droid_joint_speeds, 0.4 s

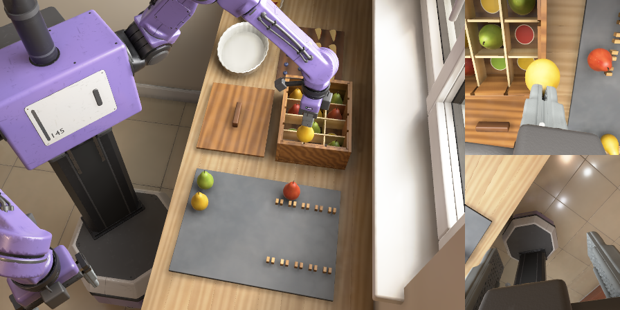R joints 154 4 11 75 21 -96 39, 553 -207 400, 0 0 -100, 0 -100 0, 94. L joints 153 15 -35 101 20 -57 8, 421 512 211, 0 -1 -100, 56 -83 1, 3. Torso joints 811. Base. Camera 929 -111 1205, -45 33 -83, 60 80 -1

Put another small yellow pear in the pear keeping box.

[0.00, 0.00, 0.00, 0.00, 0.00, 0.00, 0.00, 0.00, -0.33, 0.49, -0.16, -0.78, 0.13, -0.31, 0.21, 0.94, 0.000, 0.000, 0.000, 0.000]
